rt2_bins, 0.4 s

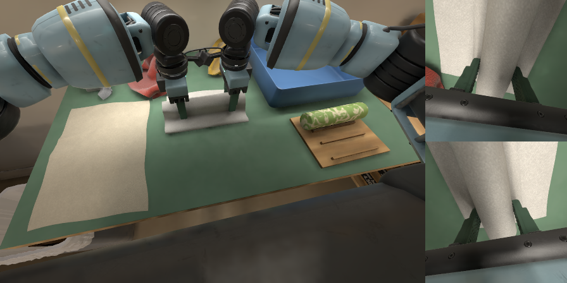R 565 -143 37, 1 0 -100, 100 -1 1, 52. L 565 4 37, 1 1 -100, -100 1 -1, 52. Base. Head -12 58. Camera 214 -14 387, 52 -11 -85, -21 -98 0

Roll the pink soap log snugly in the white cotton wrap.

0 119 128 139 128 116 128 140 118 128 140 129 115 128 140 128 128 128 128 128
